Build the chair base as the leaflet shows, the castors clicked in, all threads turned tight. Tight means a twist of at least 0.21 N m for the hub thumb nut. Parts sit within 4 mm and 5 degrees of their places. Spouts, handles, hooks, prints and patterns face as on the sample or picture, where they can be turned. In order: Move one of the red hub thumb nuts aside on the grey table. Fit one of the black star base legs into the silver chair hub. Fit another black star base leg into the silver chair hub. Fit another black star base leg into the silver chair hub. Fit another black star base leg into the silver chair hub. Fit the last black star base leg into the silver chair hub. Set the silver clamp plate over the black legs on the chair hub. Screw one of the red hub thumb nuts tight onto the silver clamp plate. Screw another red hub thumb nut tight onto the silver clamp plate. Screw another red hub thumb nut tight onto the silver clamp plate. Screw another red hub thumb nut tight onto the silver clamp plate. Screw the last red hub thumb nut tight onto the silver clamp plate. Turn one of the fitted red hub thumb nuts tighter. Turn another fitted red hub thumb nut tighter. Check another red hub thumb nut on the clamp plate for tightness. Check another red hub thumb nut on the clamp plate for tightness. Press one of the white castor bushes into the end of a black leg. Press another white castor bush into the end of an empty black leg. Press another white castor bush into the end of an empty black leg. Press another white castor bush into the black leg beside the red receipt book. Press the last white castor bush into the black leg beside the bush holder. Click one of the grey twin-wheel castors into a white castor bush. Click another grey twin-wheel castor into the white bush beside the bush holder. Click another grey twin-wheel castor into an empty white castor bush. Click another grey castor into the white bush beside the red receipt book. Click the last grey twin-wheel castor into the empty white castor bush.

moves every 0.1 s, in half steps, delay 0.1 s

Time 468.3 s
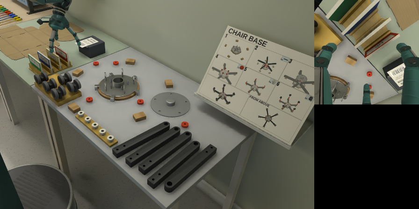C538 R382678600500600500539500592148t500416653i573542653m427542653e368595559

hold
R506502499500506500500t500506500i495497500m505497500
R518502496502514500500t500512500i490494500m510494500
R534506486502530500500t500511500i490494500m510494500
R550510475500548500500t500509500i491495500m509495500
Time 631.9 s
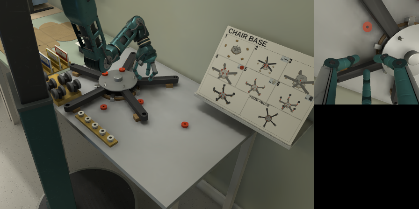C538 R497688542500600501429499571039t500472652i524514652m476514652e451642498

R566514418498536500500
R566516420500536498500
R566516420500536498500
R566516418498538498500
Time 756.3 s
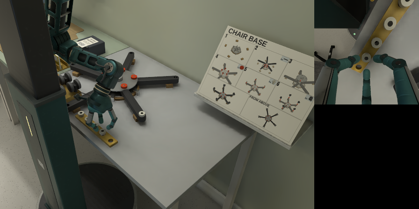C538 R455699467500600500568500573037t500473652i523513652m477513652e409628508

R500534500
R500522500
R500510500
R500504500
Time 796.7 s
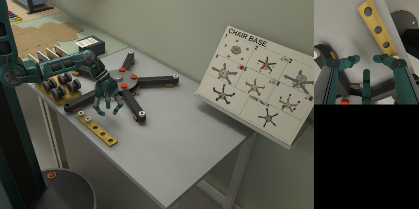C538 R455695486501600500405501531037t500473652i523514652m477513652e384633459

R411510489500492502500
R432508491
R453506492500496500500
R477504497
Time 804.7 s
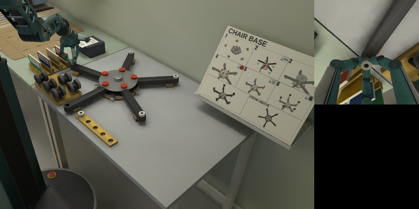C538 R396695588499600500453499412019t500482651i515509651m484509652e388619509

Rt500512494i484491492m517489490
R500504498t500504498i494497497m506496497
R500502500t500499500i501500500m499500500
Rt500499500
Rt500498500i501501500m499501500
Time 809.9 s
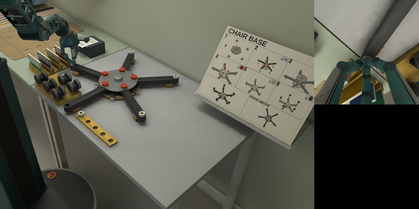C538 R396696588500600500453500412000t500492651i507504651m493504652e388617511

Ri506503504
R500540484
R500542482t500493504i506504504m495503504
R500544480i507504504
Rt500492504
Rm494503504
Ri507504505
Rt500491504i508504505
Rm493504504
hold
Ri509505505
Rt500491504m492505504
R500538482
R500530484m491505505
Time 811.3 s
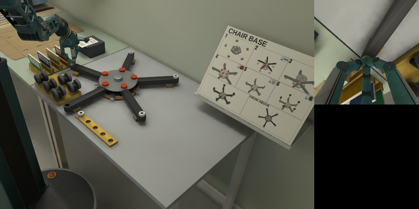C538 R396696588500600501453501412001t500491652i507504652m493504652e388618510

R501512487i510506505
R500486492496500501500
R502470498500500500500
R501462506504500499500t500501500i498499499m501500499
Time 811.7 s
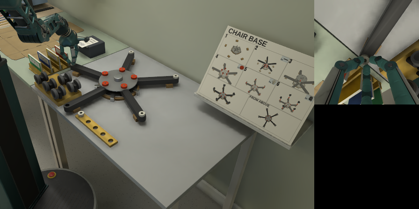C538 R396694587500600499453499412017t500483655i515509656m486508656e388619508

R500474502t500506498i493496497m505497497
R498488500t500507497i493496496m506497496
hold
hold
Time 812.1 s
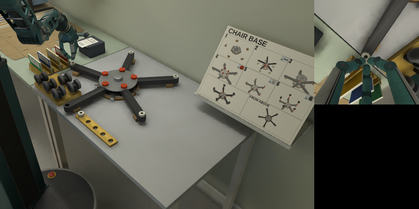C538 R396689587500600500452500412006t500489653i510506653m490506653e388620507

hold
hold
hold
R502530500
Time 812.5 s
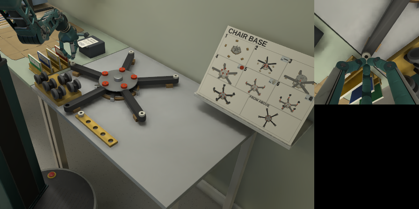C538 R396689588500600500452500412004t500490653i509505652m491505652e388620507

R502556498
R501550496498500500500
R501528496498500500500
R500524492
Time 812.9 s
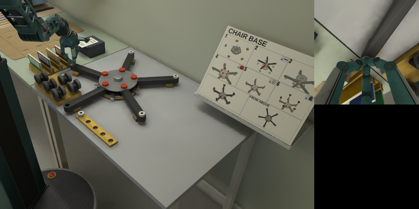C538 R396696588500600500453500412001t500492652i508505652m492505652e388618510

R500526490496500501500
R500530490m499500501
R501532487494502501500t500501500i497499499m502499499
R501536485t500505498i492495496m508495496
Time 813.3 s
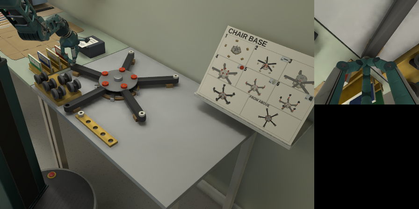C538 R396696588500600500453500412001t500492651i508504651m492504651e388618510

R500540484492500502500t500510495i486492492m514492492
Rt500512493i484491489m516491489
Rt500513493i482490488m518490488
Rt500514492i482489487m518489487
R500538480t500516491i479488485m521488485
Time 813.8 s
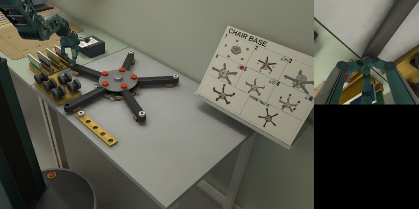C538 R396696588500600500453500412000t500494650i506503650m494504650e388617511

Ri479488484m521488484
Rm522488484
R500536482m521488484
R499526486494502501500t500508495i487493490m513492490
R500516490496502501500t500492501i504502499m497502499
R499504494498500500500t500481503i515509503m485509503
R499488496500500500500t500481504i516509504m484509504
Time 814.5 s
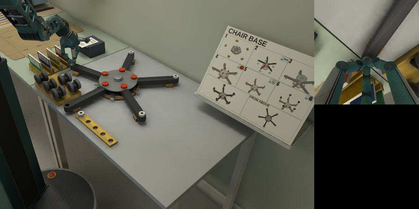C538 R396697588500600500452500412000t500493649i507504649m494504649e388618510

R500472498t500482504i514508504m485509504
R502458498t500493501
R506444482500506500500t500499500i503502500m497502500
R514438460500514500500
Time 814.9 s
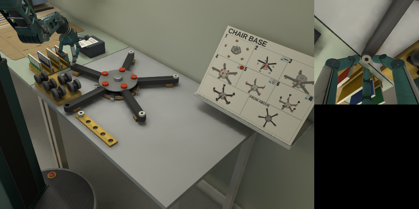C538 R396691588500600500452500412036t500472653i522513653m477513653e388620507

R523456429500524500500m501500500
R532482405498532500500
R535498392498536500500
R535502392498538500500
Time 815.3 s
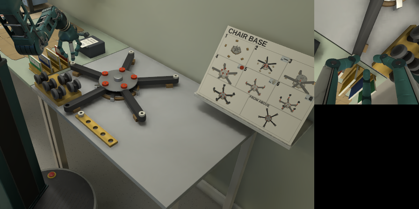C538 R400682574500600500439500421037t500474653i523513653m477513653e389627494

R534502394498540500500
R533502398500540498500i499500500
R531502403500540498500
R532502407498540500500
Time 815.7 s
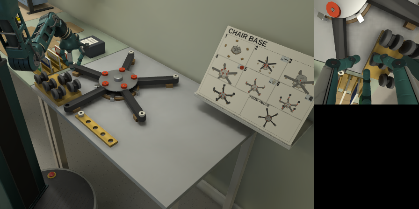C538 R408682552500600501419500441037t500474653i523513653m477513653e389632476

R531500411498538500500
R528502416498538498500
R525502421498538498500
R524500425498540500500
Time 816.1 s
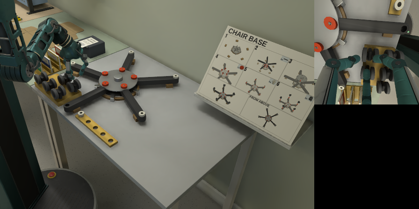C538 R414682533500600501406500467036t500474653i523513653m477513653e388633462

R525500427500540500500
R523500429500538500500
R522502434498538500500
R521502438498538498500
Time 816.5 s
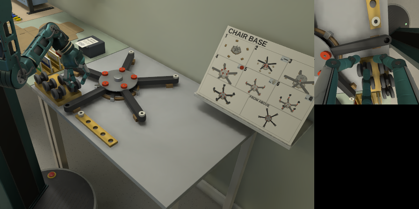C538 R419682517500600501400500495036t500474653i523513653m477513653e386633452

R519500440498538498500
R520500442500540500500
R518504445500540500500
R517514447498538500500
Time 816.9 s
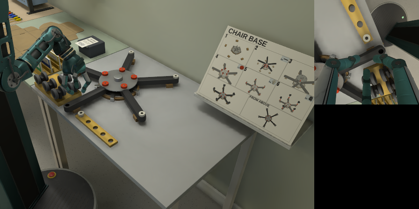C538 R423682504500600501403500524036t500474653i523513653m477513653e382632447

R513542458498530498500
R510568471500522498500
R505566485500512500500
R501548496
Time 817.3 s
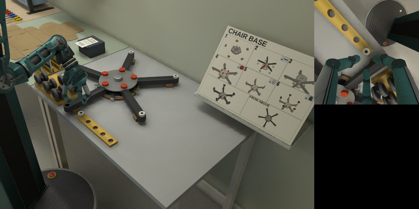C538 R426691494500600500411500546036t500474653i523513653m477513653e379631445

R500526500
hold
hold
hold
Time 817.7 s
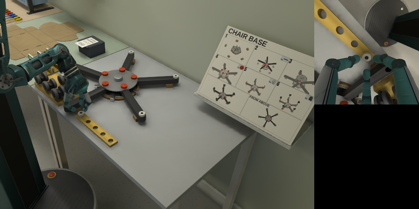C538 R426697494500600500412500547036t500474653i523513653m477513653e379631445

R500508500
R500518500
R500528502
R500536502
R500532500
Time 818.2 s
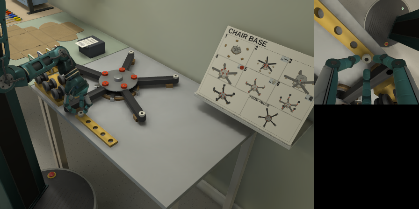C538 R426701494500600500412500547036t500474653i523513653m477513653e379631445

R500522500
R500510500
R500504500
hold
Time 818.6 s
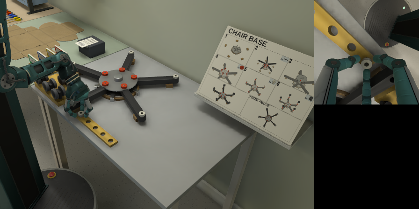C538 R426706494500600500412500547036t500474653i523513653m477513653e380632446

hold
Rt500503500i497499500m503498500
Rt500509500i493496500m508495500
Rt500505500i497498500m504498499
Rt500506498i492495497m509495496
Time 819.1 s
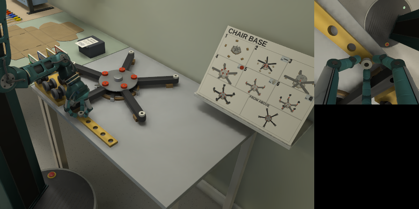C538 R426706494500600500412500547030t500477653i520512653m480512653e380632446

Rt500512494i483490491m517490491
Rt500519491i476486486m524486486
Rt500518491i477487486
hold
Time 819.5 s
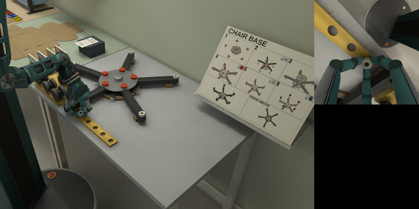C538 R426706494500600500412500547020t500481652i516509652m485509651e380632446

hold
R500488500
R500476500
R500466500
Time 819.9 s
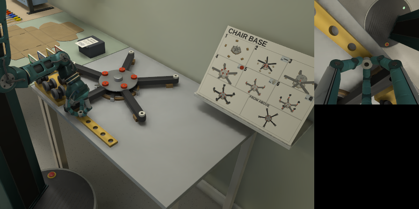C538 R426704494500600500412500547020t500482652i516509651m485509651e380632446

R498458500
R496442501
R489432505500496500500
R469432515500490500500
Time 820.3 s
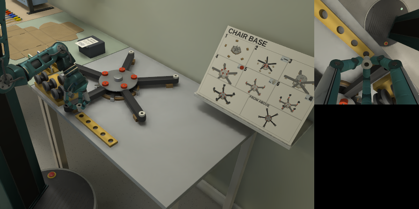C538 R426694494500600500412500547020t500482652i516509651m485509651e379631445

R448440526498484500500
R437462529498480500500
R439486528500480502500
R457508520500486502500
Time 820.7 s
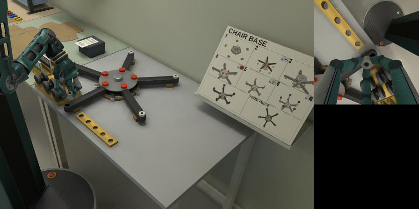C538 R415683499501600500407501536020t500482652i516509651m485509651e383631442

R478518511500492502500
R493516504
Rt500518491i478486486m521487487
Ri478486486m521487487
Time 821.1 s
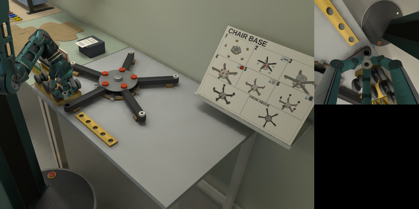C538 R411686501500600500405500531020t500482652i516509651m485509651e386631441

Ri478486486m521487487
Ri478486486m521487487
Ri479486486m521487487
Ri479486486m521487487
Ri479486486m521487487
R500502500i479485486m521487487
R500510500498500498500i479485486m521487487
R500520498497500497500i479485486m521487487
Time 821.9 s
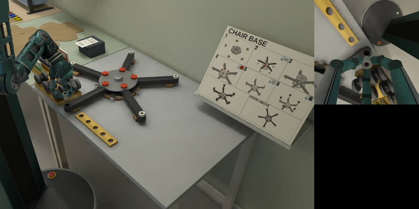C538 R411686501500600500405500531020t500482652i516509651m485509651e386631441

R500532498497500497500i479485487m521487487
R500540500i479485487m521487487
R500532500i479485486m521486487
R500520500i479485486m521486487
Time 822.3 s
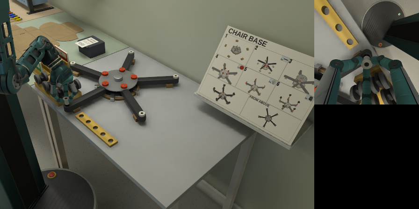C538 R411693501502600498405502531020t500482652i516509652m485509651e386631442

R500512500i479485486m521486487
R500508498i479485486m521486487
R500506498i479485487m520486487
R500506498498500502500i479485487m520486487
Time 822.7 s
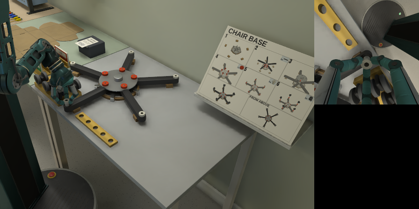C538 R411695501502600498405502531019t500482652i516509651m485509651e386631442

Ri479485487m520486487
Ri479485487m520486487
R500504498t500514494i484488491m516489491
Rt500505498i494496497m506496497
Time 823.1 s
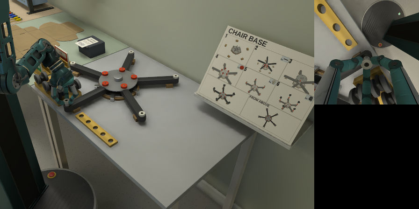C538 R411695501501600498405501531019t500482652i516509651m485509651e386631442

R499502496t500499500i501500500m499500500
Rt500499500
Rt500498500i501501500m499501500
Rt500498500i502501500m499501500
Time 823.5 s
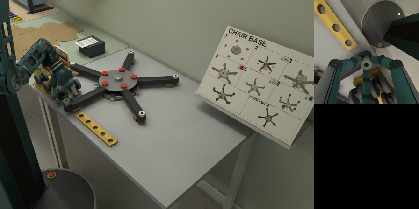C538 R411695501501600498405501531024t500479652i517510652m483510652e386631442

R502498498t500497500i503502500m498501500
R502490498502500500500i502501500
R500482500504500501500t500499500m499501499
R500480500
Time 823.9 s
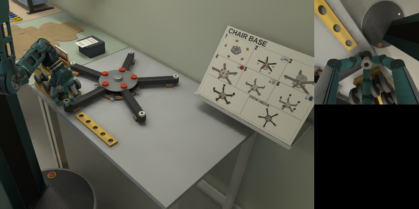C538 R411694500501600499405501531029t500476652i520511652m481511652e386631442

R500482500i501500500m499501500
R500488500t500499500i501501500m498501501
Rm498501501
Ri501501500
